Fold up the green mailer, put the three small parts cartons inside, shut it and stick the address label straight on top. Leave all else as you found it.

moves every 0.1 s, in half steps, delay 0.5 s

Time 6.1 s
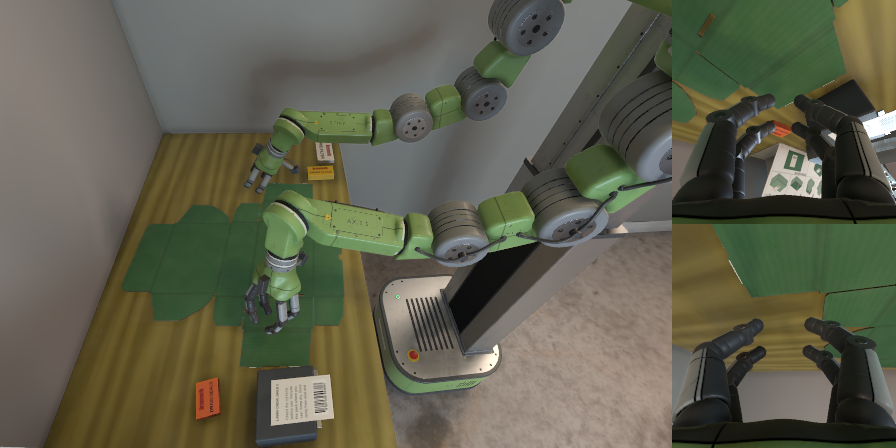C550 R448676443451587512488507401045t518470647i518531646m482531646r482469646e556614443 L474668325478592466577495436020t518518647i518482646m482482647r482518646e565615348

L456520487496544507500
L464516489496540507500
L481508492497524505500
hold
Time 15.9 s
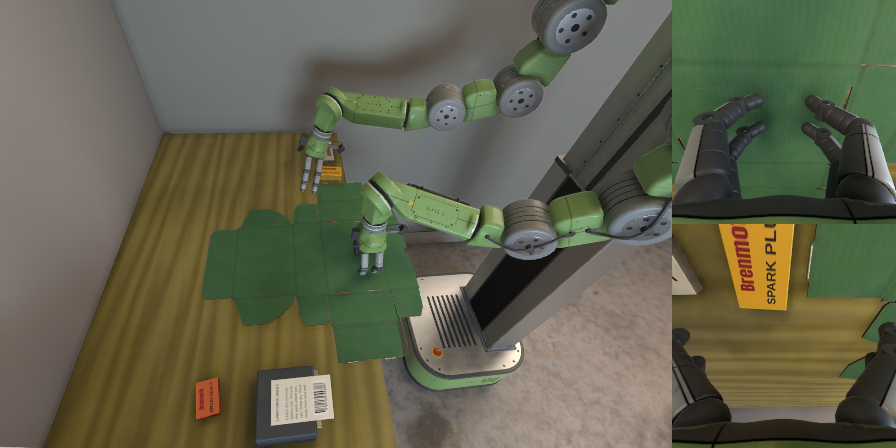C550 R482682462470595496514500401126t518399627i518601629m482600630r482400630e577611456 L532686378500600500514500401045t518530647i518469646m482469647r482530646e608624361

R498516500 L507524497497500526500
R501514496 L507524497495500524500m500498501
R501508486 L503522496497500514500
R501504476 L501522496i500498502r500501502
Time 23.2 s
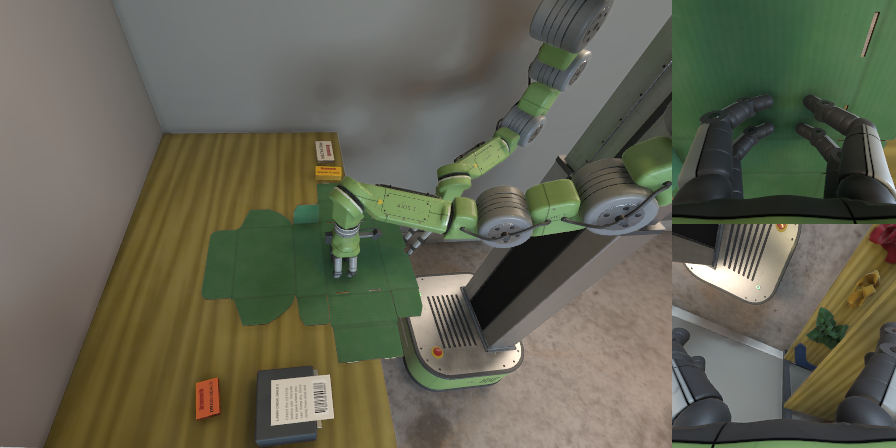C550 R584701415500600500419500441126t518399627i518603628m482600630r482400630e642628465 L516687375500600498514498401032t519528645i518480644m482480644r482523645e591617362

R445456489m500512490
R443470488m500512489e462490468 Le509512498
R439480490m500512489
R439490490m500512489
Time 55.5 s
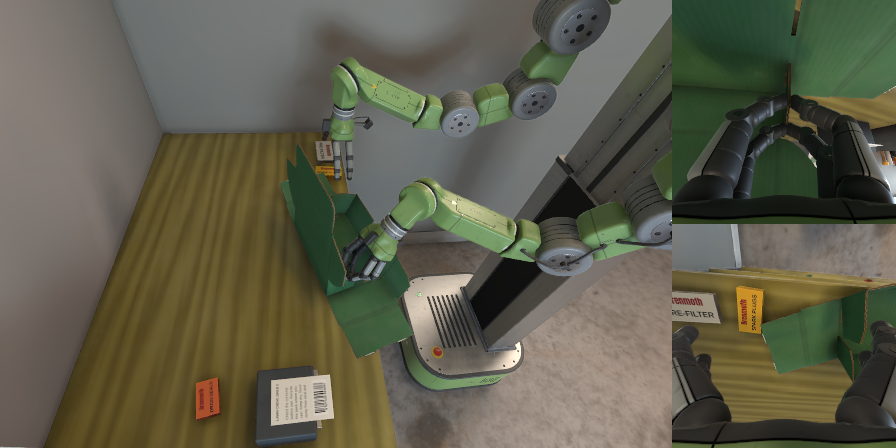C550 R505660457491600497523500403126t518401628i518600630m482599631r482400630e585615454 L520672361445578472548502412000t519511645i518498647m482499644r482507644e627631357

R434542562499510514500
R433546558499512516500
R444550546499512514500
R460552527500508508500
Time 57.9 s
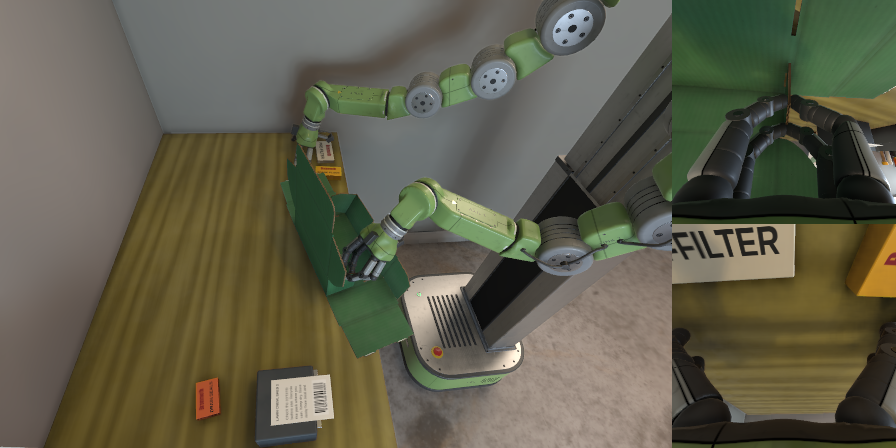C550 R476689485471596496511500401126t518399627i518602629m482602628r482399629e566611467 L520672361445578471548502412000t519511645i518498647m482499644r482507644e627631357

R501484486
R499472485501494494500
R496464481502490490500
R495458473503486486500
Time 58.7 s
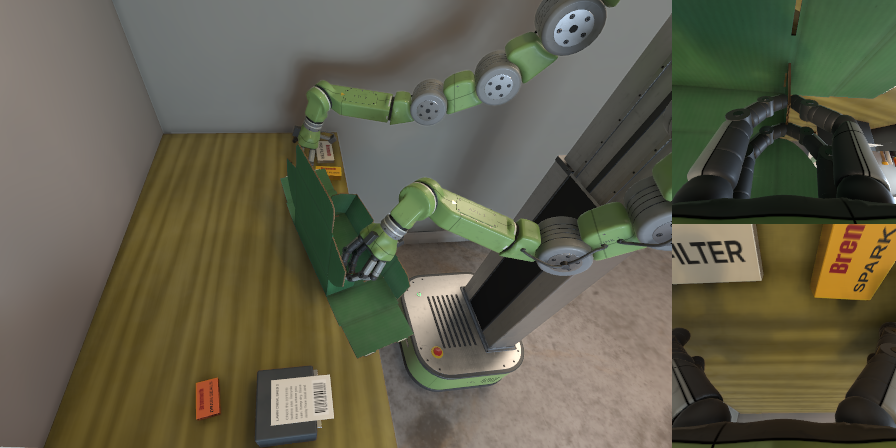C550 R478683478474596496515500401126t518399627i518602629m482602628r482399629e569613464 L520672361445578471548502412000t519511645i518498647m482499644r482507644e627631357

R522528421505486485500t500503502i500497501m500497502r500502501 L502538490506500483500
R525542419505486487500t500503503i500497503m500495504r500505504 L500534490506500481500
R525538429504488489500t500508506i500491507m500489508r500512508 L498532489508500481500
R514508452502490490500t500514508i500481511m500480512r500521512 L498532489508502481500
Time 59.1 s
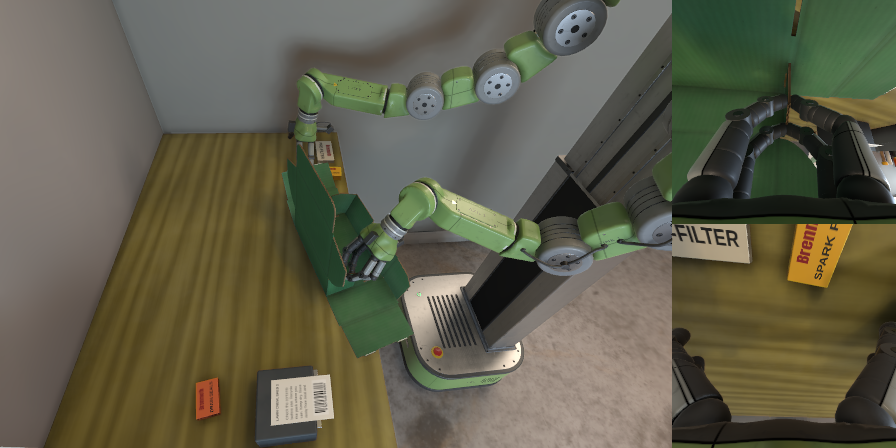C550 R479674469485599496528500404126t518399627i518602629m482602629r482399629e564607460 L520673361445578471548502412000t519511645i518498647m482499644r482507644e627631357

R506476473502492492500t500515508i500478511m500478511r500523512 L500534490506502481500
R504454482503494495500t500521511i500469511m500469511r500530511 L502534490505500485500
R509452484t500494498i500508495m500507495r500493496
R512450482t500490496i500514493m500514493
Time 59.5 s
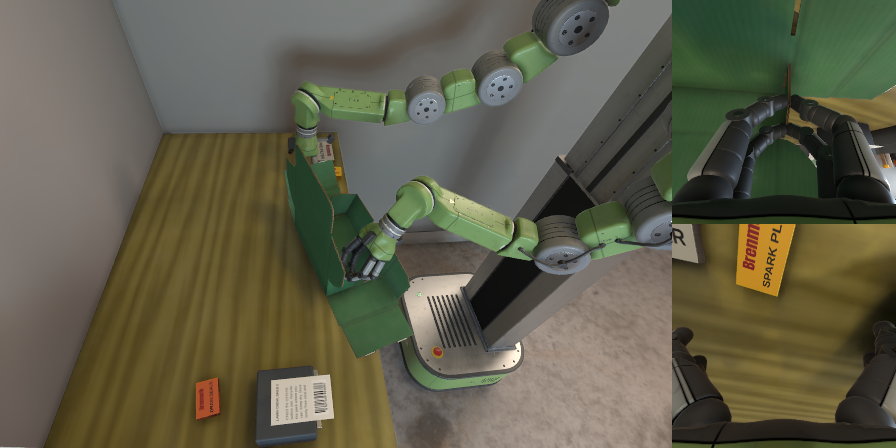C550 R485680454496600499537501407126t518403630i518596633m482597633r482403633e564608452 L519672360449581473548501412000t519511645i518498647m482499644r482507644e625630357

R514450480t500497501i500512496m500514495r500488496
R515454477t500501502i500506497m500510496r500495498 L505538495
R517458475t500503502i500500501m500503499r500501501 L505540495502500492500
R519462475t500502501i500499501m500500501r500501501 L511546496498500498500
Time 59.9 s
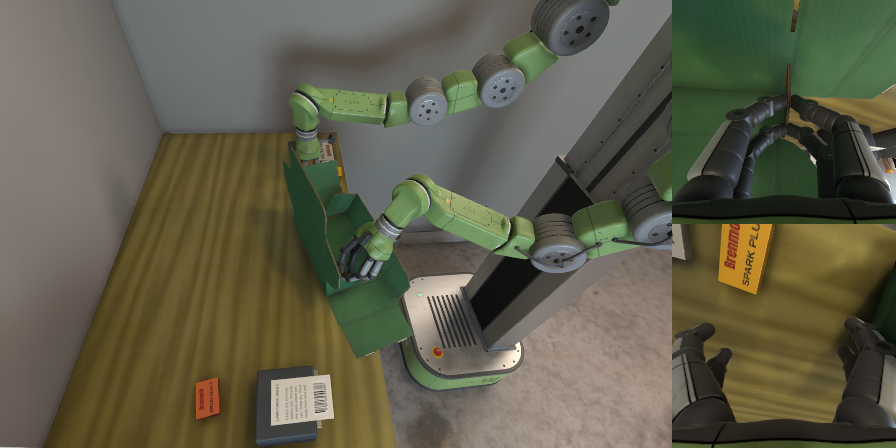C550 R487672449499600500541500409126t518421641i518570645m482570646r482430645e564607450 L519671360451583474548501412000t519511645i518498647m482499644r482508644e623629357

R521466478t500505504m500496503r500503502 L515550497498502502500
R522474480t500503502i500497501m500496502 L511548496498502498500
R524480482t500510505i500486506m500485506r500514506 L507544493502500492500
R526490485t500517506i500474509m500473508r500527509
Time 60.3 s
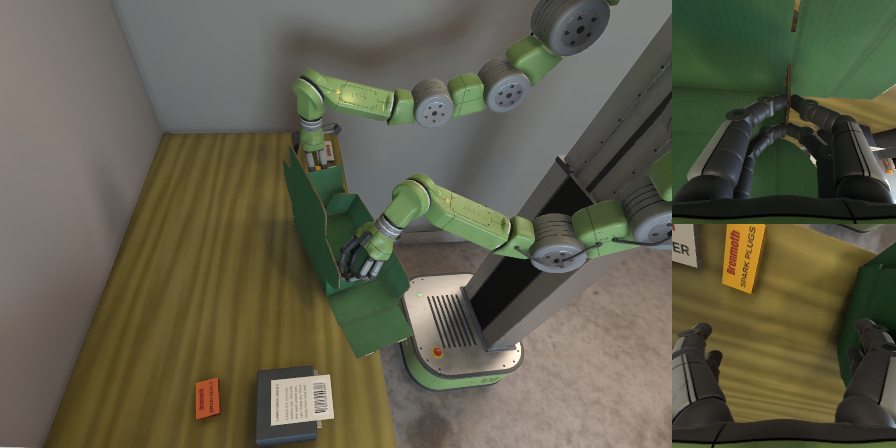C550 R491662445499600500541501409126t518414639i518585640m482586640r482415640e567607448 L519672360450583474548501412000t519511645i518498647m482499644r482507644e623630357

R523500486t500519506i500473508m500472507r500529508
R514502491t500494498i500511496m500510496r500492497
Ri500524491r500481494
R496502497i500530489m500523493
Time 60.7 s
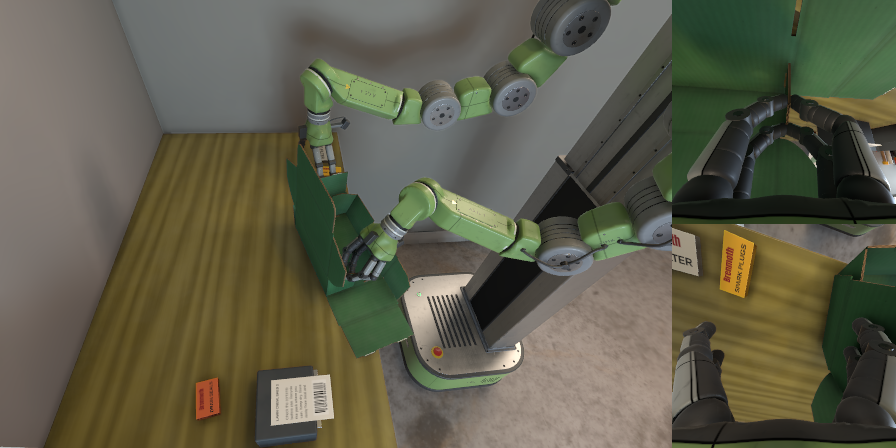C550 R496655441499600500541501409126t518419642i518579643m482578644r482419642e572607447 L520673361445578471548501412000t519511645i518498647m482499644r482507644e627631357

Ri500521490m500513495
Ri500516492m500506497
R499500494498502498500t500503501i500509495m500498501r500502501
R507496487495510497500i500505497
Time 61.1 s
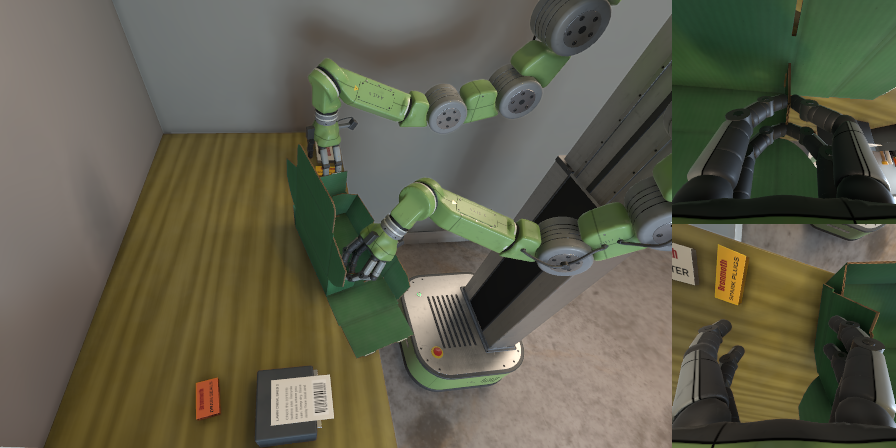C550 R500655440499600500541500409126t518424645i518571647m482571647r482428646e575608446 L520673360445578471548501412000t519511645i518498647m482499644r482507644e627631357

R514494482493518496500t500505503i500494503m500494503r500504502
R516498481493520496500i500492504m500495503r500504502
R518506479493520496500t500502500i500493503m500496501
R519510477493520496500t500506502i500490504m500490504r500510504
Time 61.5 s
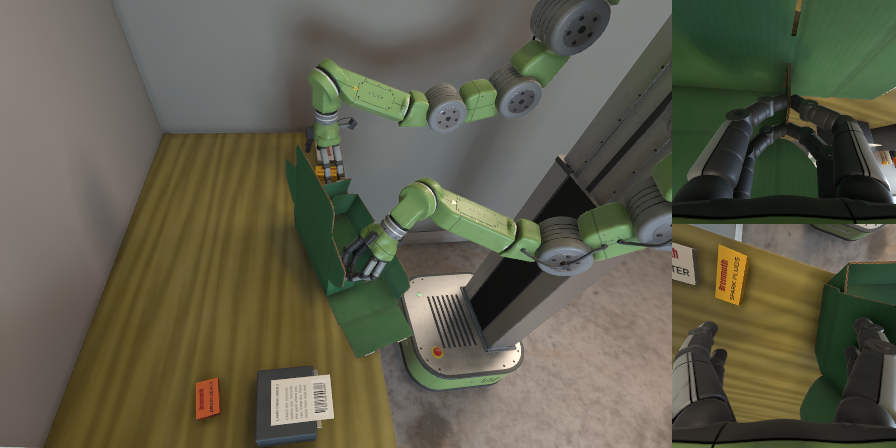C550 R500655440500600500541500409126t518420643i518585641m482582642r482420643e574608446 L520673360445578471548501412000t519511645i518498647m482499644r482508644e627631357

R519514477493520496500t500508502i500489503m500487504r500513504
R517516479492518498500t500513504i500484504m500482505r500519505
R518520481492518498500t500507502i500491502m500490503r500510503
R518520481492520498500t500510502i500488502m500487503r500513503
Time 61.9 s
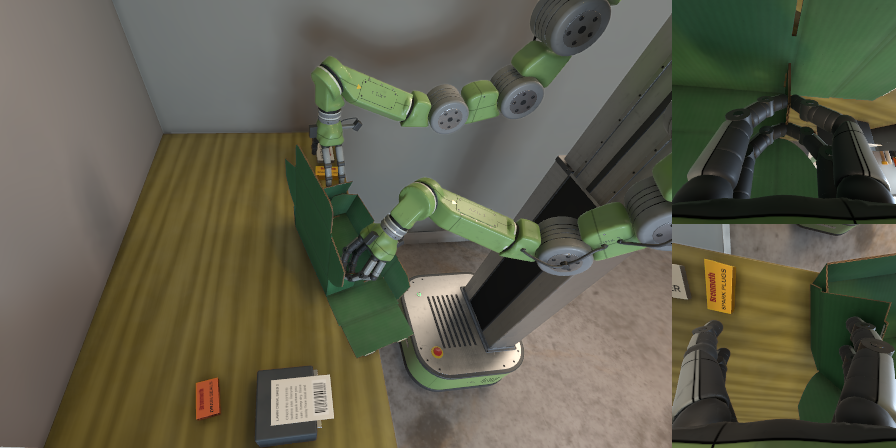C550 R504654437501600494528494404126t518425646i518574646m482576645r482424645e577610447 L520673361445578471548501412000t519511645i518498647m482499644r482507644e627631357

R516522481492520498500t500504500i500497500m500496500r500504500
R516522481492518498500t500507500i500493500m500491500r500509500
R518524483492518498500t500502499i500499499m500498499r500502499
R518524483494518499500t500507500i500493499m500492499r500508499
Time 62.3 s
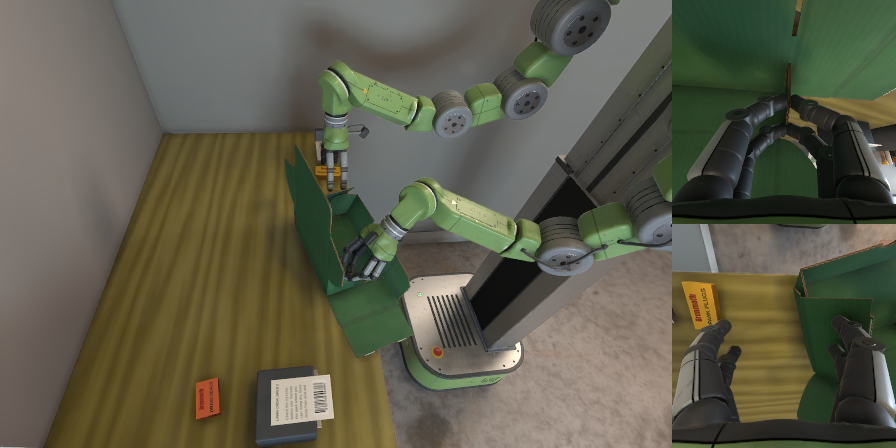C550 R508656433501599487515487402106t518436649i518558651m482560650r482441650e581614447 L520673361445578471548501412000t519511645i518498647m482499644r482507644e627631357

R517524485494518501500t500504499i500498498m500497498r500503498
R515524485492518500500t500509499i500492498m500490498r500510498
R515526485492518500500t500506498i500496498m500495498r500505498
R515524487494518501500t500497498i500510498m500508498r500492498
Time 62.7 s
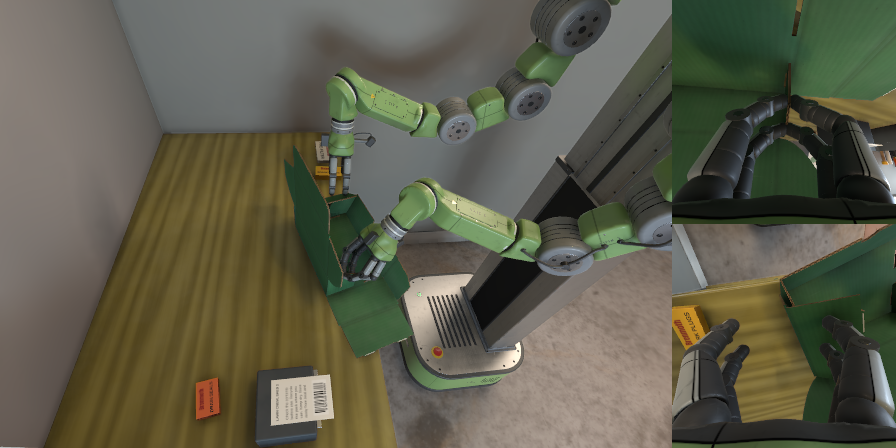C550 R512660429500598480500480402090t518443649i518550651m482551651r482449651e585618447 L520673361445578471548501412000t519511645i518498647m482499644r482507644e627631357

R517526487494518501500t500498499i500508499m500507498r500493498
R515526489494518501500t500497499i500510499m500507498r500492498
R513524488494518501500t500503499i500505499m500500499r500500499
R513524486496518501500t500502500i500506500
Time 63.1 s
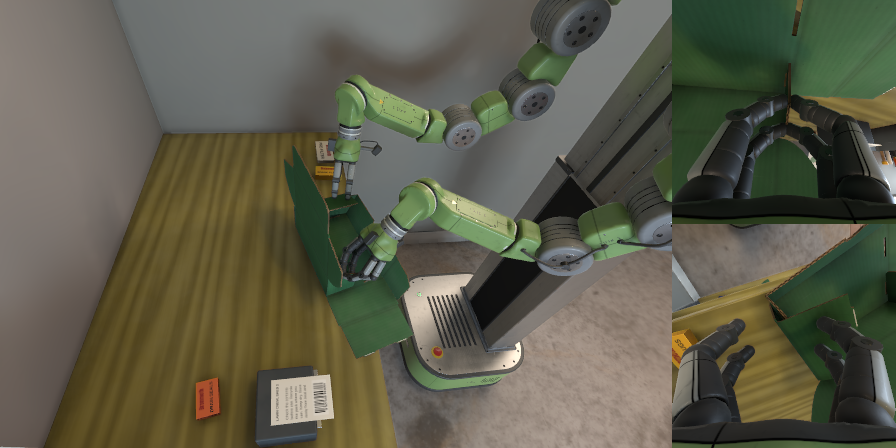C550 R515663426496596474486474404076t518452648i518543648m482543649r482457649e591623448 L520672360445578471548501412000t519511645i518498647m482499644r482507644e627631357

R511524484498516500500t500505500i500500501m500496500r500504500
R508524483500508500500i500495501m500495500r500504500
R505524485t500508500i500489501m500490500r500510500
R503526484t500511499i500483500m500485499r500515499
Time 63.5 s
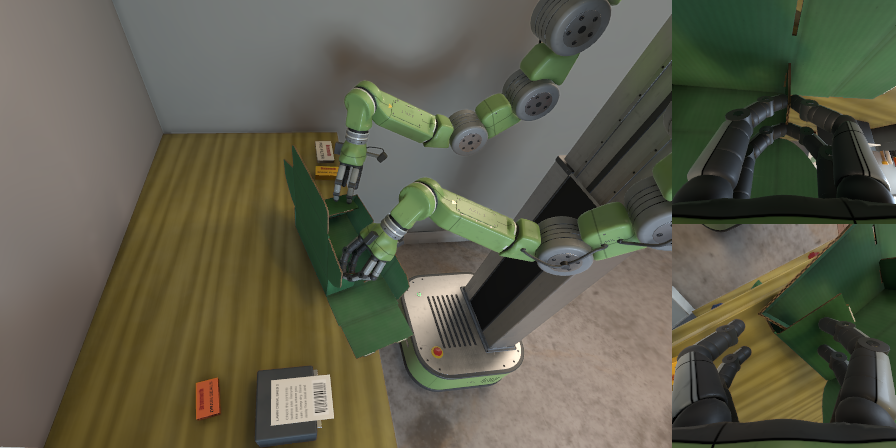C550 R518665425490594469473467409082t518449647i518547646m482550647r482449647e597627449 L520672361445578471548501412000t519511645i518498647m482499644r482508644e627631357

R499526484t500512499i500480500m500483499r500517499
R486526479t500499500i500500503m500502500r500498500
R475528471509498496500
R470532465513500497500t500504501i500505505
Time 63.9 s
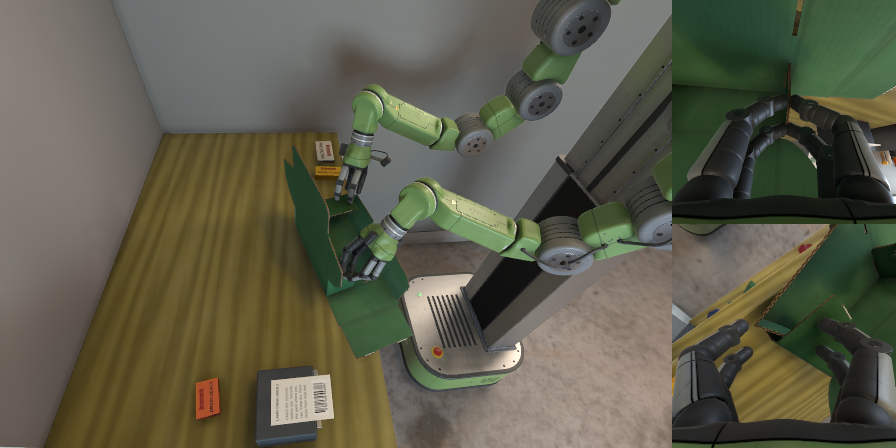C550 R519666423486593466467463413074t518455647i518544644m482545647r482454647e601629449 L520672361445578471548501412000t519511645i518498647m482499644r482507644e627631357

R475540464520500494500t500509500i500507505
R482550468531502490500t500509501i500505506m500499500r500501500
R489564473540504486500t501512501i500504506m500495500r500506500
R494576478544504484500t501515500i500501506m500489499r500512499
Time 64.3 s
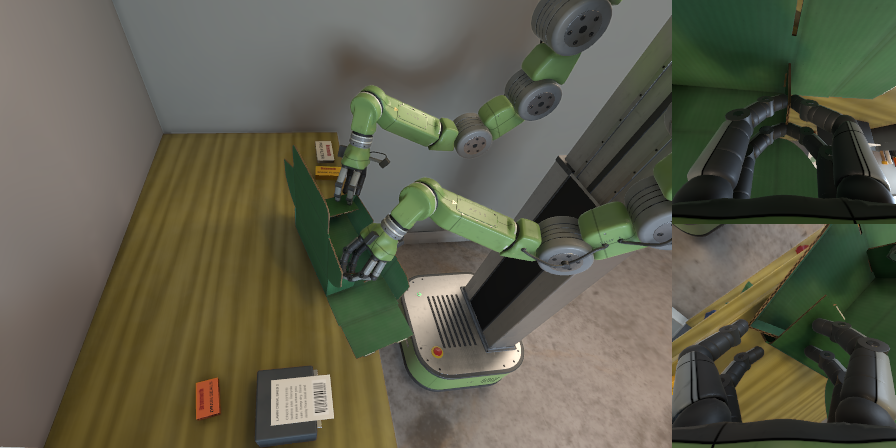C550 R517666421487593465467463413072t518449646i518537643m482538646r482461646e598628449 L520672361445578471548502412000t518511645i518498647m482499644r482507644e627631357

R491508496500500500500t501518500i500500506m500489500r500513498 L491508496500500498500
R491508502492500500500t501518500
Rt501516500m500495501
Rt500511499i500487499m500489499r500510499
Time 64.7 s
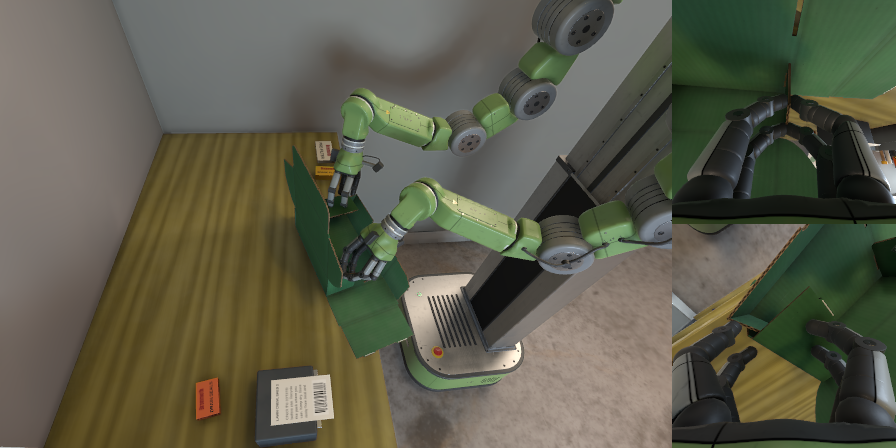C550 R514666417491597477468475409068t517445646i518529639m482539645r482459646e590624444 L520672360445578471548502412000t518511645i518498647m482499644r482507644e627631357

R505502497504502501500t500510499i500485498r500510499
Ri500487498r500508499
Rt500507499i500493499m500497500r500507499
R502504502t500502499i500501500m500502500r500502499 L504516499
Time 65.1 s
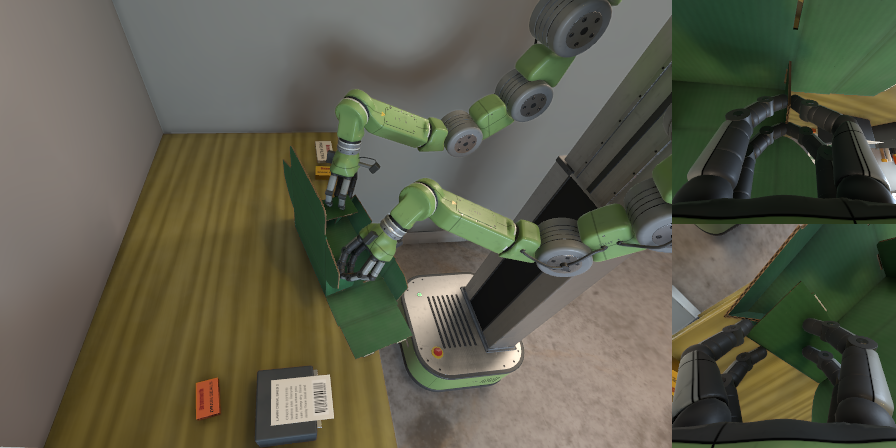C550 R512666416493597477469476408054t519459646i518529645m482529645r482471645e590624444 L518672360444577471548502412000t519511645i518498646m482499644r482507645e627631357

R502506511500498500500t500499500i500504501m500504501r500499500 L507522497502500492500
R503506515500496502500t500497500i500505501m500505501r500497500 L509526498
R502508519t500496500i500504500m500505500r500495500 L509530498502502490500
R500508520500498500500t500495500i500503500m500504500r500496500 L511532498
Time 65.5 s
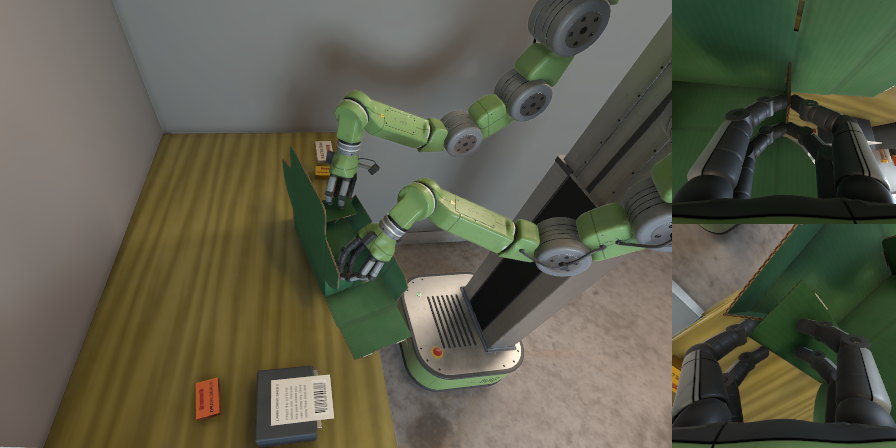C550 R512666416493597478467477408044t519462646i518522644m482520644r482473645e590624444 L518672360444577471548502412000t519511645i518498646m482498645r482508645e627631357

R500510520498498500500t500494500i500505500m500508500r500493500 L511536496504500489500
R500510520t500490500i500516501m500520501r500485501 L511540496
R502510521500498502500t499488501i500523501m500527501r500481502 L513544497503500486500
R507508516500502502500t499492500i500523500m500528500r500485501 L513544497
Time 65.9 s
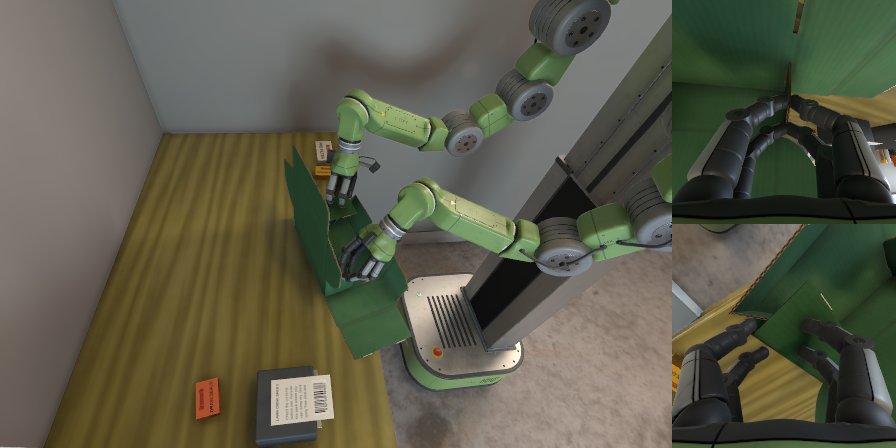C550 R513666419492597477469476408053t519460646i518529645m482525645r482472645e591625445 L519672360444578471548502412000t519511645i518498647m482499644r482508645e627631357

R514506509498508502500t500498500i500518499m500512500
R517504506498510502500t500502500m500500501
R518504504496512501500t500503500m500495501r500498500
R517504495494516501500t500502500i500500501 L513544497
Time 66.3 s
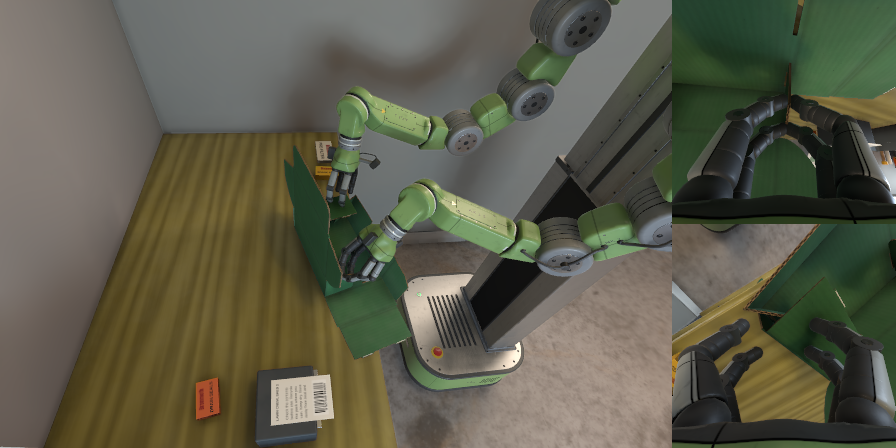C550 R513667423492596475470474408077t519450646i518543646m482542646r482458646e592625447 L519672360444578471548502412000t519511645i518498647m482499644r482507645e627631357

R517506487493520503500i500495501m500497500
R513506478495518503500i500491501
R509506473496514501500i500490501m500498500
R504506480498508500500i500490501
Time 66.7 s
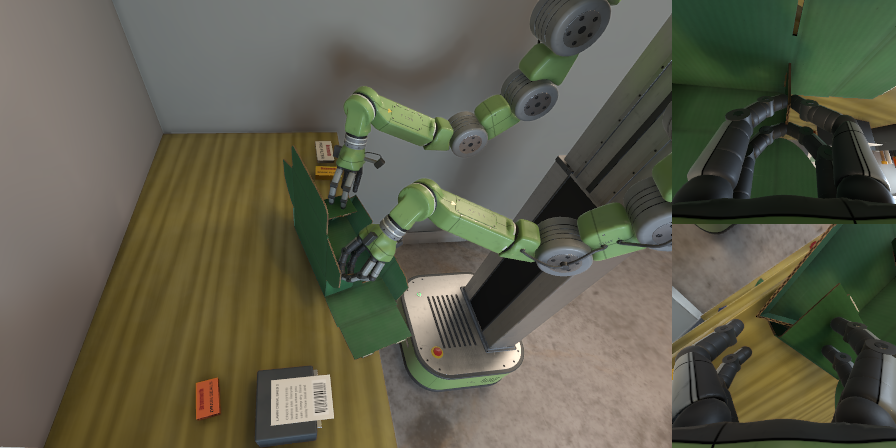C550 R517668425489596473464471411096t518449647i518561645m482553646r482450646e598628448 L519672360444578471548502412000t519511645i518498647m482499644r482507645e627631357

R500506492500504500500i500491501
hold
Ri500493501
R500508498502498498500t500501500m500498500r500502500
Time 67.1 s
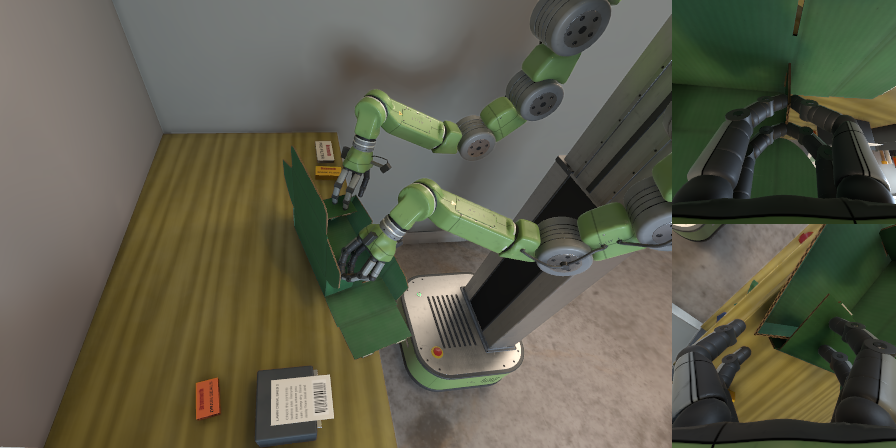C550 R520668421483594470453466418090t519450646i518555646m482551646r482450647e604630448 L519672360444578471548502412000t518511645i518498647m482499644r482507645e627631357

R495506495500494500500i500494501m500496500r500504500
R492504490496490501500t500506500i500489501m500490500r500510500
R490502490495486503500t500510500i500483500m500485500r500515500
R487502491495482503500t500510500i500484499m500486499r500514499
R487502493495480503500t500510500i500483499m500487499r500513499
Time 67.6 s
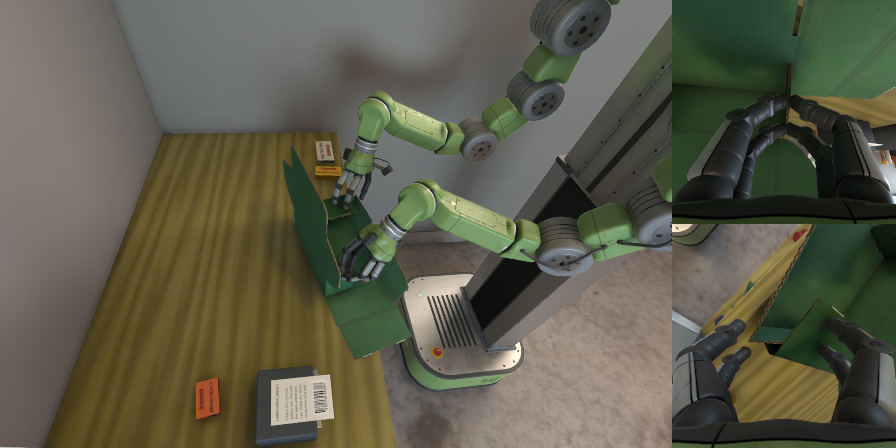C550 R520668420482593469452464420087t519450646i518552646m482550647r482450647e604631448 L519672360444578471548502412000t518511645i518498647m482499644r482507645e627631357

R485502493495478503500t500508500i500488499m500490499r500512499
R486502491495476503500t500514498i500485498m500487498r500518497
R484502491496474501500t500510499i500491499m500492499r500514498
R487502491496482501500t500506499i500496500m500497500r500511499
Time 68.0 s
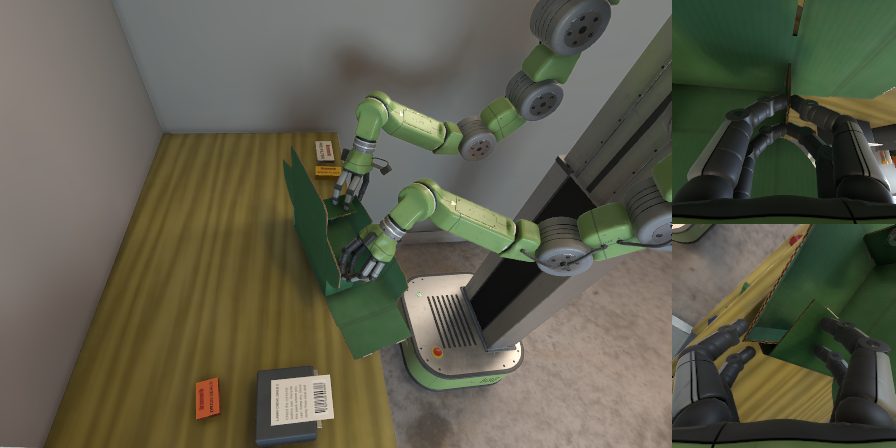C550 R519667418483592464459460418072t519455646i518543647m482539647r482461647e602630449 L519672360444578471548502412000t518511645i518498647m482499644r482507645e627631357

Rt500499500i500502501m500502501r500507499
R498502491500498500500t500497500i500504501m500505501r500505499
Rt500497501i500505501m500506501r500504500 Lt500486493i500525483m500523487r500473486
Rt500497501m500505501r500503500
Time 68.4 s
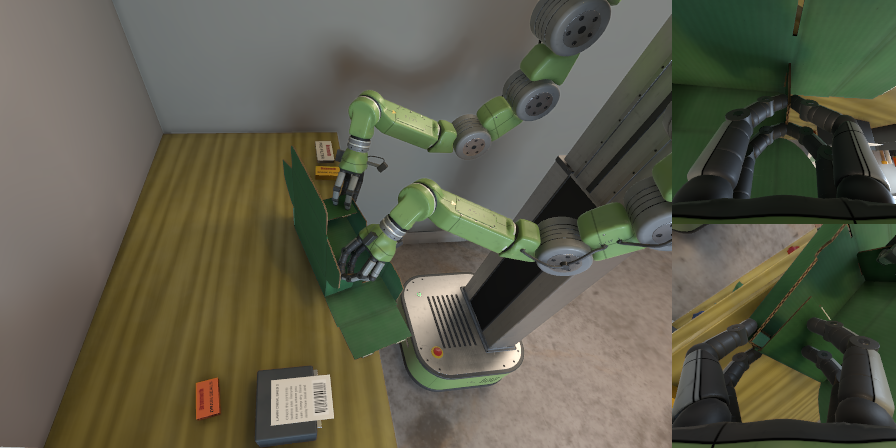C550 R516667418487590458474456414046t519467646i518529645m482526645r482465646e597629449 L519672360444578471548502412000t518511645i518498647m482499644r482507645e627631357

Rm500502500r500503500
R495510497511512496500t500501500i500499500m500499500r500502500 Lt500491496i500520488m500517492r500479491
R494518499522524492500t500501499r500499500 Lt500493497i500516490m500514494r500482493
R494522499528520491500r500499500 Lt500495498i500513493m500511496r500485496
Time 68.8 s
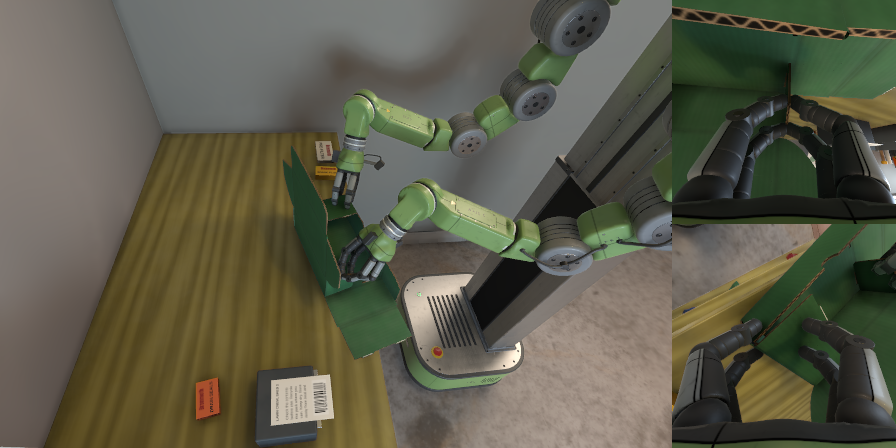C550 R515667417489590457478455413046t519467646i518529646m482527646r482465646e597628449 L519672360444578471548502412000t518511645i518498647m482499644r482507645e627631357

R495524497526508491500 Lt500499499i500507496m500505499r500491498
R496518499518502493500
Rr500502500 Lr500491498
R498510502m500497500
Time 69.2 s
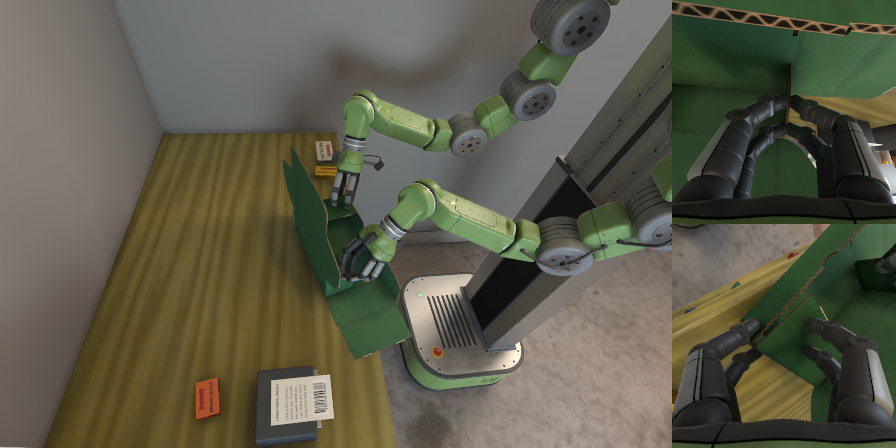C550 R515668417488592462473460412050t519466647i518531646m482531646r482465646e596628448 L519672360444578471548502412000t518512645i518498647m482499644r482508645e627631357

hold
Rt500499500m500496500
R498514500507500495500t500500501i500498500m500498501r500502500
R498522500518500491500t500505500i500492499m500493500r500508499
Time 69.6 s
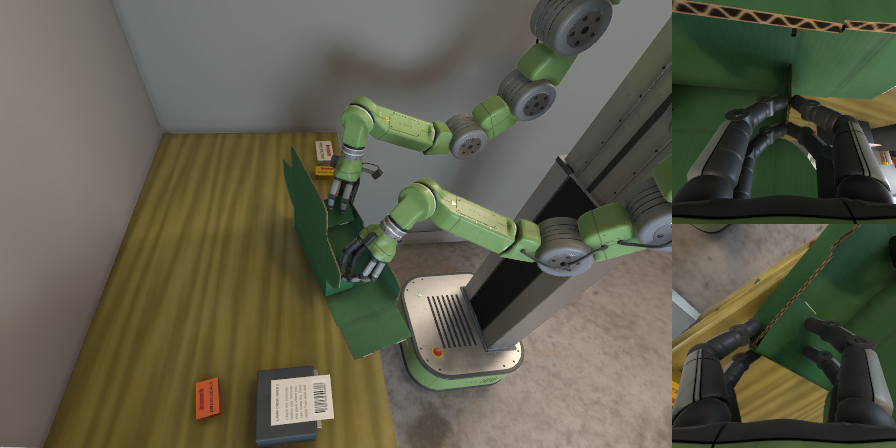C550 R515671417490597476466475410048t519466646i518530646m482531646r482464646e594627445 L519672360445578471548502412000t518513645i518498647m482498644r482507645e627631357

R496528499525500489500m500492499r500508499
R496528497527502489500
R496522497520502492500m500492499r500504500
R498514500t499504499i500497499m500492499r500504499
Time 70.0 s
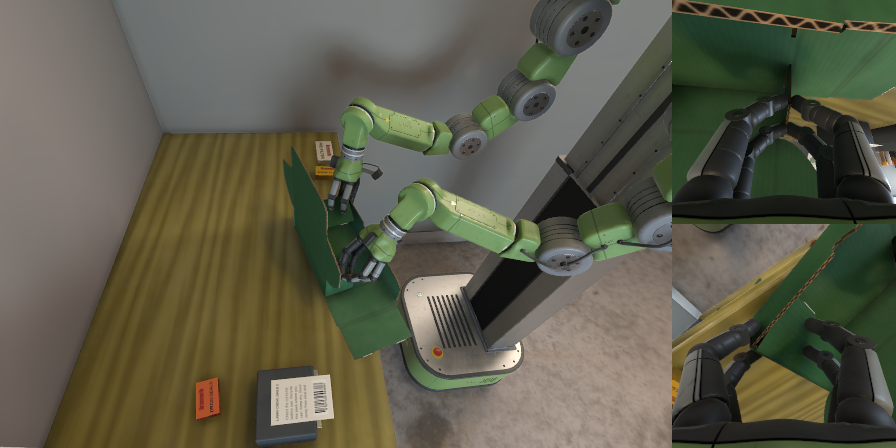C550 R515671417490597477466475409048t519466646i518530646m482531646r482466646e594627445 L519672360445579472548502412000t518513645i518498647m482498644r482508645e627631357

Rt499502500i500500499m500497500r500501500
R498508502t499500500i500503500m500499500r500499500
Rt500499501i500505502m500500501r500497501
R495512497505500497500i500502501m500500501r500499500
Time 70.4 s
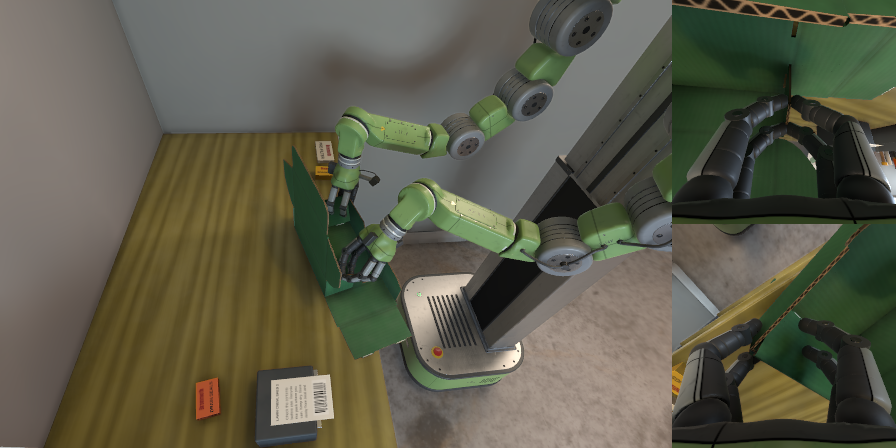C550 R515675417497600493464492407038t519469646i518523645m482528645r482472645e589624441 L519672360445579472548502412000t518513645i518498647m482498644r482508645e627631357

R492520488509500496500t500501500i500497500m500499500r500501500
R494524491509500496500t500500499i500498498m500500499r500501499
R496522497t500500499i500500499m500501499r500501499
R499522504t500501500i500501501m500499500r500500501
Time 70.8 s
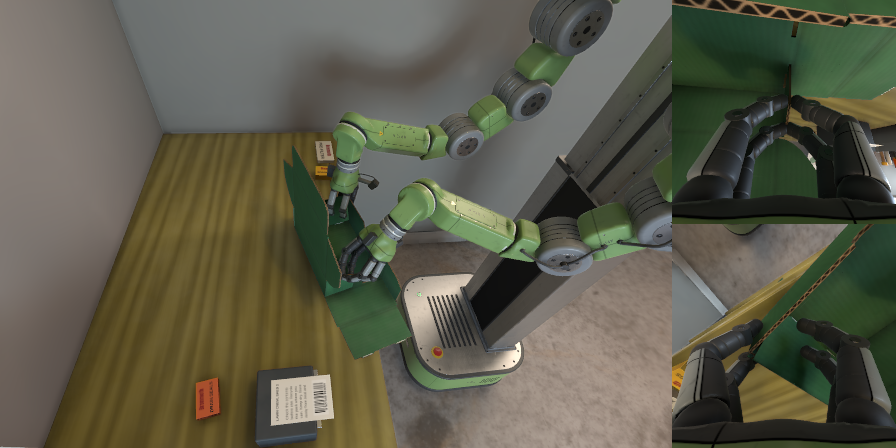C550 R515676418497600495464494407038t518469646i518523645m482528646r482472645e589624441 L519672360445579472548502412000t518513645i518498647m482498644r482508645e627631357

R501522506t500506500i500495500m500492499r500507500
R500518508t500515497i500481495m500477494r500520496
R502512511t500526492i500466485m500462485r500536486
R502506511t500531487i500462478m500456478r500542479
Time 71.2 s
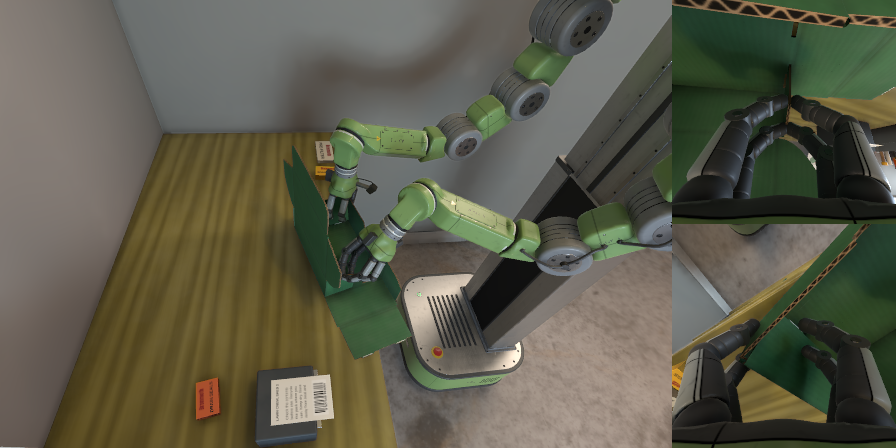C550 R514678416500600500465499406041t519466646i518523645m482530646r482469645e587624439 L519672360445579472548502412000t518513645i518498647m482498644r482508645e627631357

R501500506t500525489i500475484m500468483r500536481
R499496504t499526489i500479488m500464481r500537480
R499492504t499524489i500478487
R499490504i500477486r500535481
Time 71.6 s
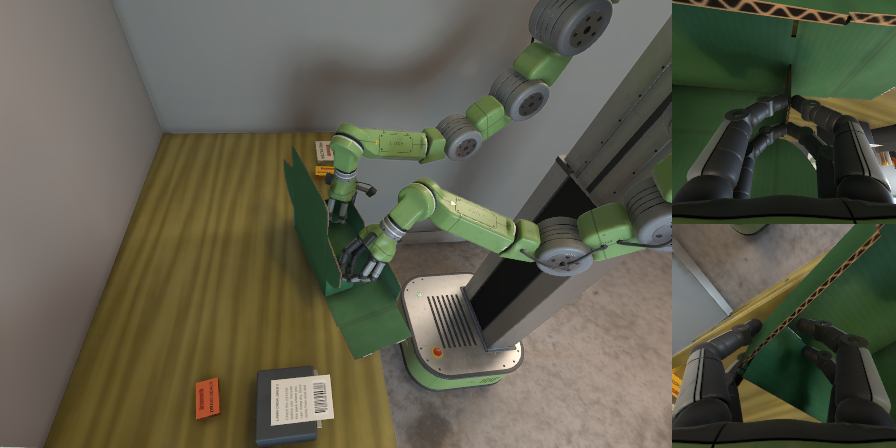C550 R515682418500600500465500406025t519473645i518514643m482522644r482476645e588625440 L519672360445579472548502412000t518513645i518498647m482498644r482508645e627631357

R499492506i500475484m500464479r500534480
R499496506
R499498504t499522489i500474481m500463477
hold
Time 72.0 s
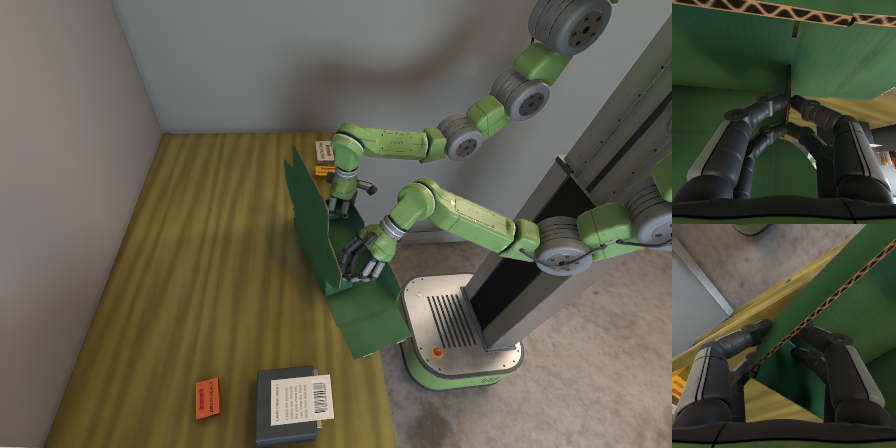C550 R516682420500600499465499406003t519482643i518501638m482515643r482484643e589625441 L519672360445579471548502412000t518513645i518497647m482498644r482508645e627631357

hold
R499508504
R497524504i500473480
R497528504
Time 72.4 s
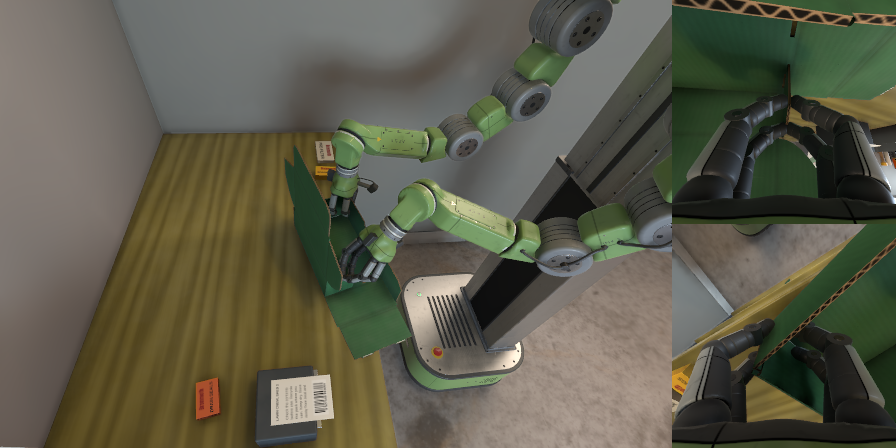C550 R516680420500600499465499406003t520483643i518502639m482516644r482486644e589625441 L519672359445579472548502412000t518513645i518497647m482498644r482508645e627631357

R499518504t499523488i500477485r500534479
hold
hold
R499512504 L502528498t500499500i500504498m500503499r500495499
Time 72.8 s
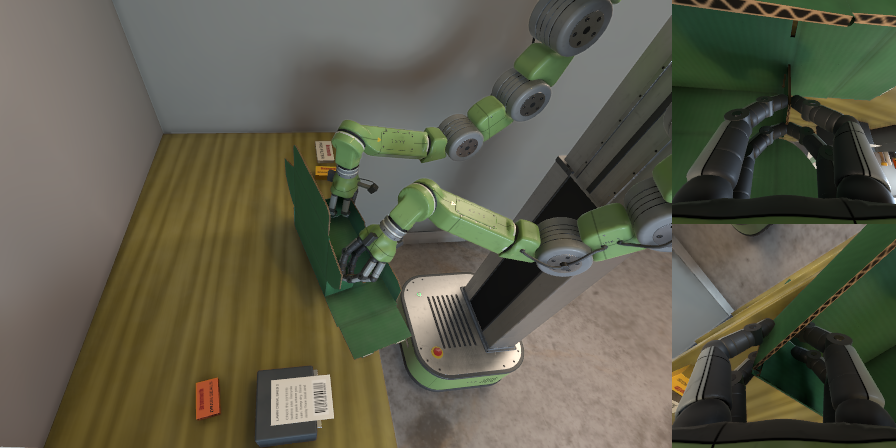C550 R516682420500600499465499406002t520483644i518501638m482515644r482485644e589625441 L519672360445579472548502412000t518513645i518498646m482498644r482508645e627631357

R499506504 L498516500t500501500i500501500m500501500r500499500
L496512499i500499500m500499500r500501500
R499504504 L496510497t500502500i500498500m500498501r500502501
L498510498t500502500m500496501r500502501
L498508500t500503500i500497500m500496501r500503501
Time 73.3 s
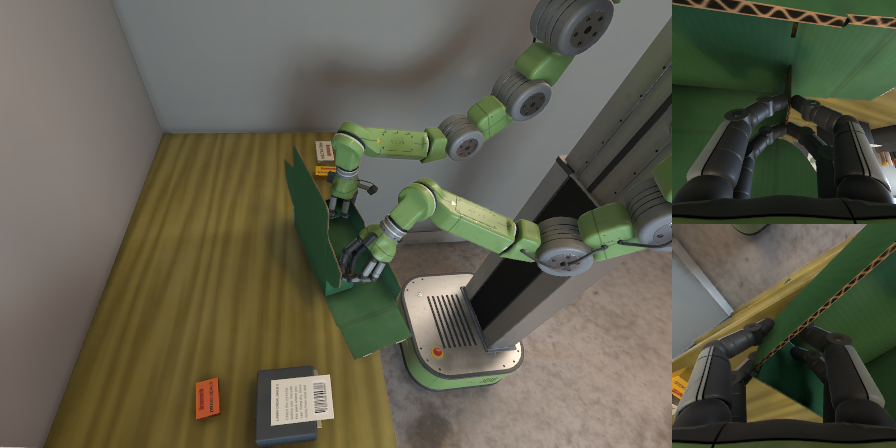C550 R516682420500600499465499406002t520483644i518501638m482515644r482486644e589625441 L519672360445579472548502412000t518513645i518498646m482498644r482508645e626631357

L494496509504502493500t500507501i500489500m500484502r500510501
L487482522508504491500i500485500m500480503r500512501
L476458540513506488500t500503501r500512501
L468446555517508485500m500493501r500504501
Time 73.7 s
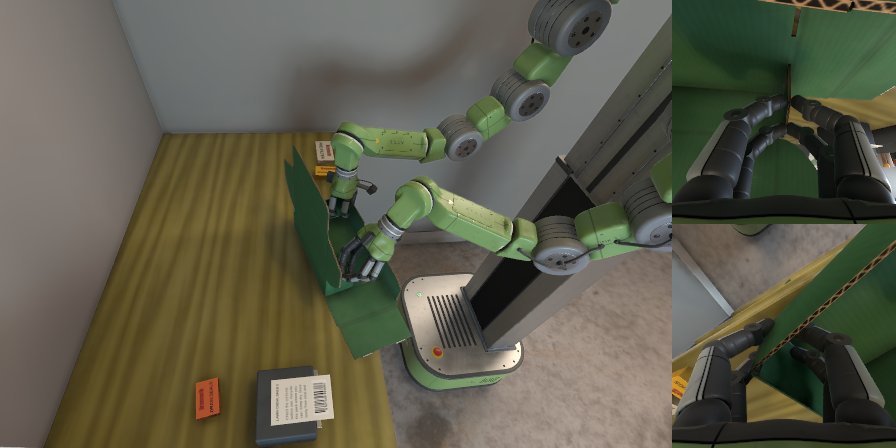C550 R516682420500600499465499406002t520484643i518502639m482514644r482486643e589625441 L519672360448581472548501412004t518515645i518496647m482498644r482509645e625630357

L459456569523512478500m500499500
L451478580528516471500t500499500r500498500
Ri500476484 L446486585533518470500t500499500m500501500
L444488585535518470500
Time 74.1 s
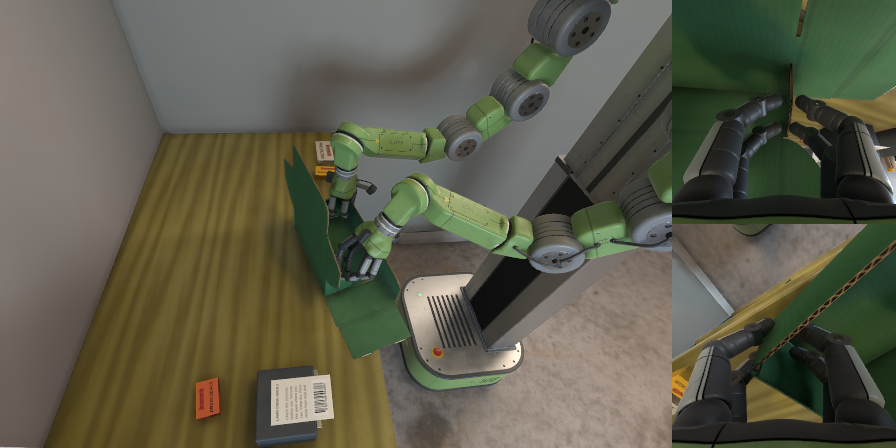C550 R515682420500600499465500406002t520483643i518501639m482514644r482486643e589625441 L517670363451584476546502411021t518522646i518485647m482483646r482519646e619628359

L446490583535518470500
L446492583532516472500
L454508585520510482500
L464524578
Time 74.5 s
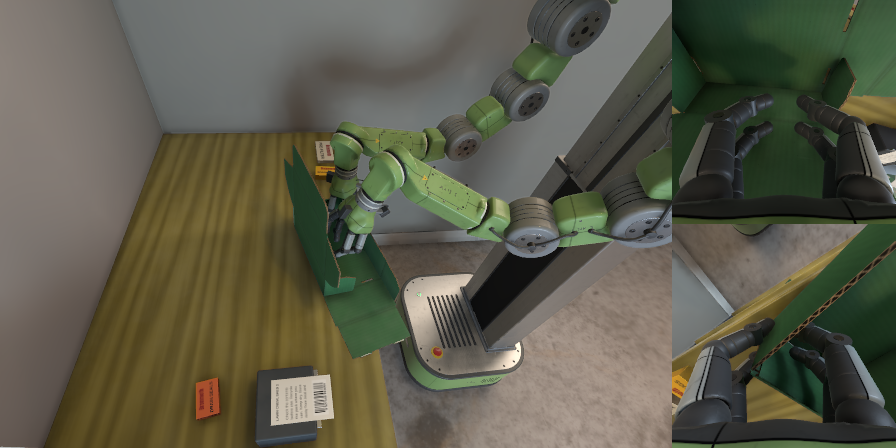C550 R515682420500600499464499407002t520484643i518502639m482513644r482486643e589625441 L507662379465594496539510408025t518521647i518480647m482479646r482521647e599618364

L482524549
L496510518502500502500
hold
R504504501502500500500
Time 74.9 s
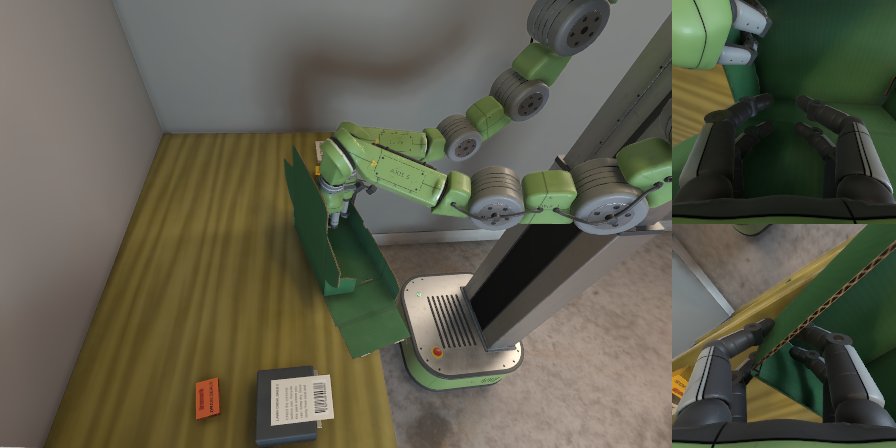C550 R515682420500600499464500407002t520483643i518501639m482513644r482486643e590625441 L496661398487597521531524408024t518520647i518480647m482480646r482520647e578601369

Ri500475483m500466479r500533480
hold
hold
L504498501
